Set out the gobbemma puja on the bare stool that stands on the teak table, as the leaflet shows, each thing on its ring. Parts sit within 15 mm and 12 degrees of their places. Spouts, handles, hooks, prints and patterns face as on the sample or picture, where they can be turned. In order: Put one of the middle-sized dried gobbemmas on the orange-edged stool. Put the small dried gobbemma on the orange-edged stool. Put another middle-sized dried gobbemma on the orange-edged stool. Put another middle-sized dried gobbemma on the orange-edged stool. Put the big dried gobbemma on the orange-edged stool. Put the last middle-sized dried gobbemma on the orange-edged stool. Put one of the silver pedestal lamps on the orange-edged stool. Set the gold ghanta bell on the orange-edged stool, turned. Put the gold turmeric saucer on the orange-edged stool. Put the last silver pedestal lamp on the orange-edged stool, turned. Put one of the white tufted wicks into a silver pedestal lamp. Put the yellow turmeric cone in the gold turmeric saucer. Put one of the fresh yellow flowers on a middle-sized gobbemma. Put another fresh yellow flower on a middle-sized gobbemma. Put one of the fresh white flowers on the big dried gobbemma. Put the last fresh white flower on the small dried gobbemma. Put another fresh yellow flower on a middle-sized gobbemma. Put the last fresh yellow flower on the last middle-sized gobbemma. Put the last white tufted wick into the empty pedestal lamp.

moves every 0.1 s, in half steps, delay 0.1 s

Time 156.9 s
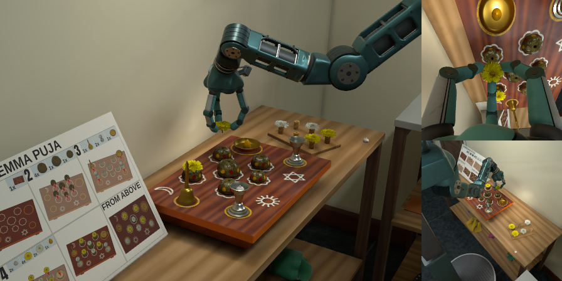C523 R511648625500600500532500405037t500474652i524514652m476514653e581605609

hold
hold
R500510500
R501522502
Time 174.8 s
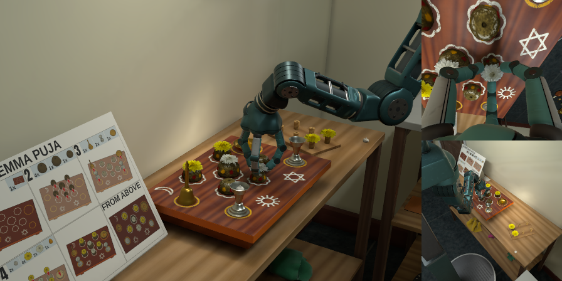C523 R533663595500600500569500427034t500476652i522513652m478513652e607623600

R500500500t500499500i501501500m499501500
R500500500t500498500i502501500m498501500
Rt500497500i502501500m498501500
Rt500496500i503502500m497502500
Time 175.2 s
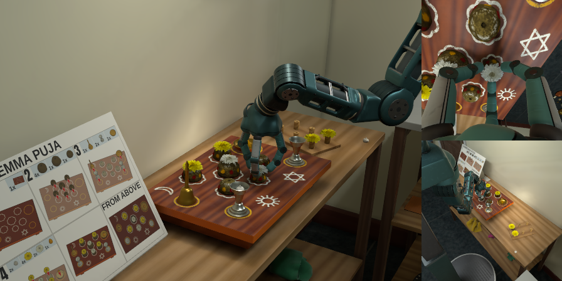C523 R533663595500600500569500427037t500474652i524514652m476514653e607623600

Rt500496500
R500496500
R500484500
R501466502
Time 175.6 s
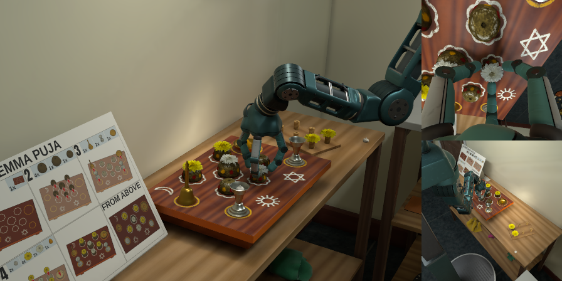C523 R533663595500600500569500427045t500469653i526515652m474515653e607623600

R505444506
R513434520500504500500t500496500i504502500m496502500
R528440541500510497500
R541454562500516497500
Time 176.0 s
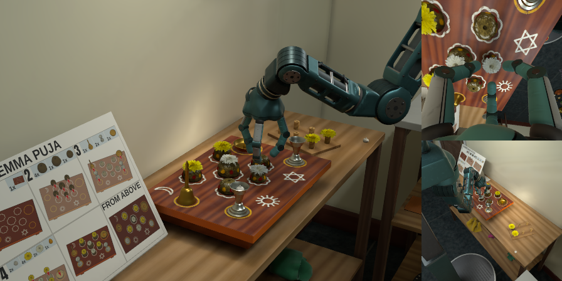C523 R534652597499600500568500426047t500468653i527516652m473516653e605622600

R550474578500524500500
R555492584500532500500
R556506586502534499500
R556514586502534499500
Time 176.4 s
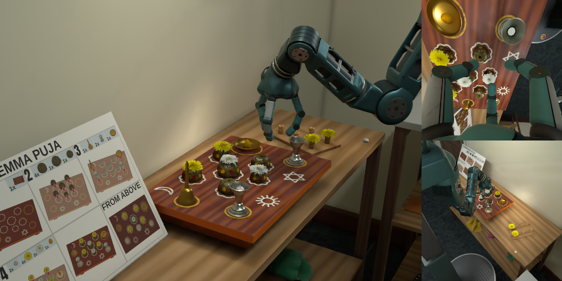C523 R545646613499600500554500416053t500465653i530518652m470518653e609624605

R556518586500534500500
R556520586500536500500
R556520586502536499500
R556520586502534499500
